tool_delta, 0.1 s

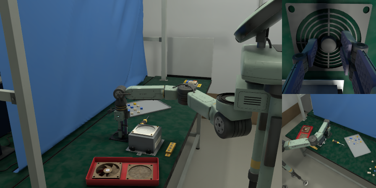R -123 688 1371, 0 100 0, 35 0 94, 37. Base. Camera 712, -1 31 95, 100 2 0

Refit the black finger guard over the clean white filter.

R500499500500500500484 B500500500
